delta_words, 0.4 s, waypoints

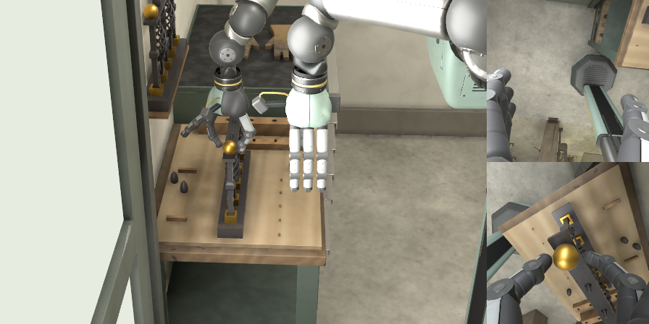R -39 918 1574, 0 100 1, -88 0 47, 38, tips 0 -29 145, 23 103 129, 0 27 147, -23 102 129. L 107 757 1236, 0 100 0, 3 0 100, 126, tips 0 76 145, 23 -74 147, 0 -74 147, -23 -74 147. Base. Camera 2025, 0 52 85, 100 1 0

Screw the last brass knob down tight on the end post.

R left 1 down 2 tipaway 0 close 1t500500500i500500500m500500500r500500500 L right 0 tipaway 0 B500500500
